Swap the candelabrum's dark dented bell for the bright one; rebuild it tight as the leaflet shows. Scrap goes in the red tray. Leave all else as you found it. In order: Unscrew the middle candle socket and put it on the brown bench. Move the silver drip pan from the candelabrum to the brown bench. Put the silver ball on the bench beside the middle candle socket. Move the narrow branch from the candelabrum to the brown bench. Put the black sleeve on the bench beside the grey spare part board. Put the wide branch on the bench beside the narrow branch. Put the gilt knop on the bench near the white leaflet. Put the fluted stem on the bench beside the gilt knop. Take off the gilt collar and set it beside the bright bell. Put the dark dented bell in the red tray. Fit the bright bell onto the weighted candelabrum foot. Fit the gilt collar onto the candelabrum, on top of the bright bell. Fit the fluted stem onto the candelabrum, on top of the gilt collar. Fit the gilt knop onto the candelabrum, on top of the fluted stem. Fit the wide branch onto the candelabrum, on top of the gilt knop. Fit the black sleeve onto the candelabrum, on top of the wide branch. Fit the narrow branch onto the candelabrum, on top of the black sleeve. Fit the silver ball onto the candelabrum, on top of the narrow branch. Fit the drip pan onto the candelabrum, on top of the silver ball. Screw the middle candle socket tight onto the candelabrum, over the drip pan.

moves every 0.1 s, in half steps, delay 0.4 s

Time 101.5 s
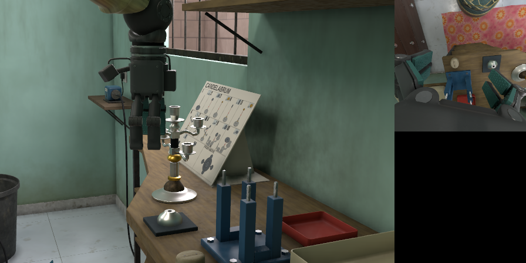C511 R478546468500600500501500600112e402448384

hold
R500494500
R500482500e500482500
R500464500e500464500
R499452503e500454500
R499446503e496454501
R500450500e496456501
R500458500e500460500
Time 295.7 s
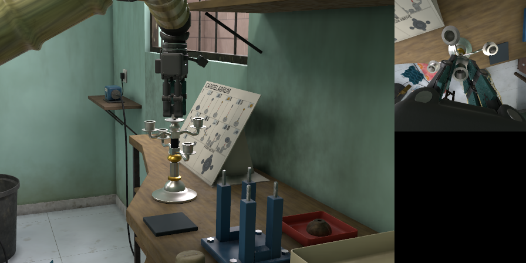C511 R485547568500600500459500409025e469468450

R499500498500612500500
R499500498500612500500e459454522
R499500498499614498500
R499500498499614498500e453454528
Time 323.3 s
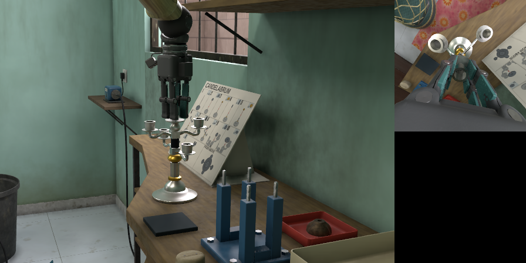C511 R486548568500600500572500569025e431435476

hold
R500498500500496500519
hold
R500498500500498500500
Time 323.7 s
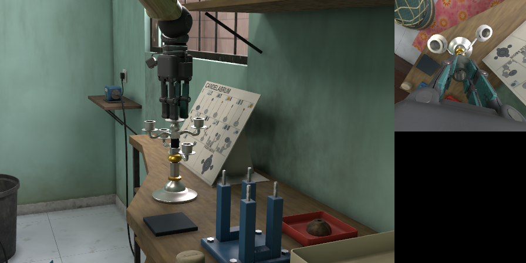C511 R486548568500600500569500573025e432435475

hold
hold
R498492501
R497480499e498496490
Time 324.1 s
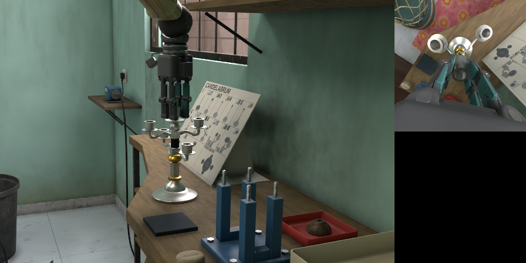C511 R486548568500600500568500573041e432435475

R499458498e494490485
R497444499500498500507e489484483
R488436496500486500500e486480475
R476440492500474500520e487480466
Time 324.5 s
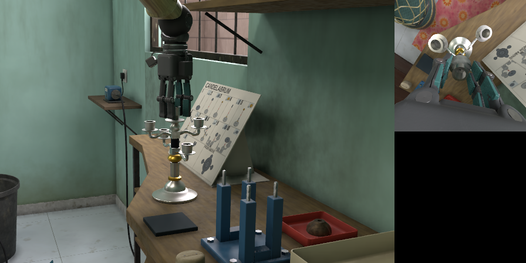C511 R485546568500600500568500574044e432435474

R463458486500468500500e488480462
R454480481500468500517e492482460
R450496480498466501500e493486464
R450500480498468501500e495488465
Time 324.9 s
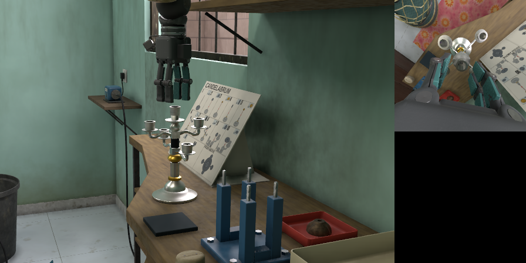C511 R483534567500600500560500580063e429431468

R445502480500468500500
R445500478500470500500
R454498481500478500500
R467500487499486503500
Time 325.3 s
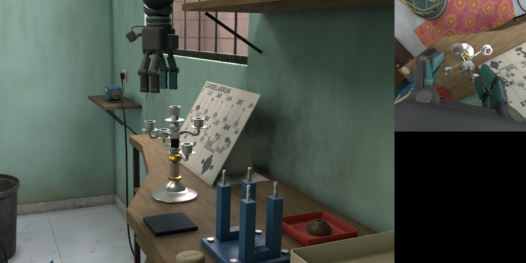C511 R474531563500600500542500591080e428428462

R483500496
hold
R498500501500500500500
hold
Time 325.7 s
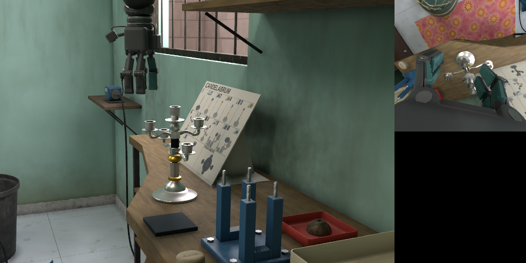C511 R463531558501600500522500597080e425425455

hold
hold
hold
hold
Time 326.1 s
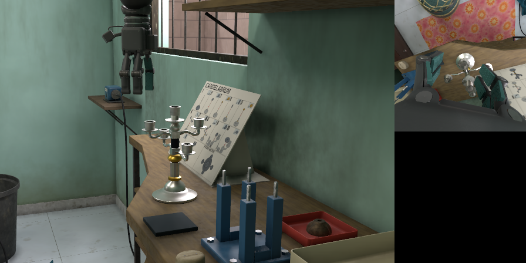C511 R462531558500600500522500598080e425424454

hold
hold
hold
hold
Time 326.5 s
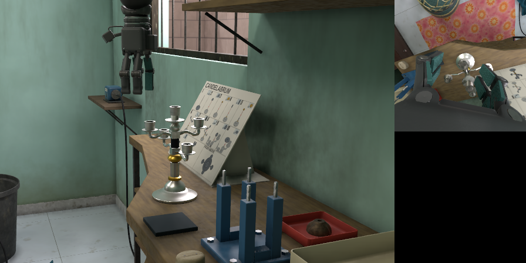C511 R462531558500600500522500598080e425424454

hold
hold
hold
hold
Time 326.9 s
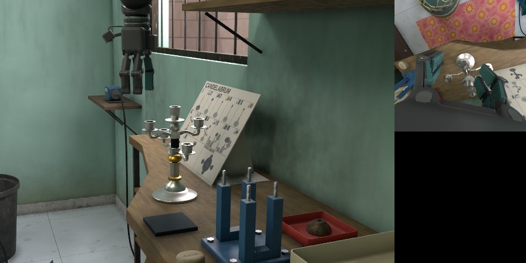C511 R462531558500600500522500598080e425424454

done
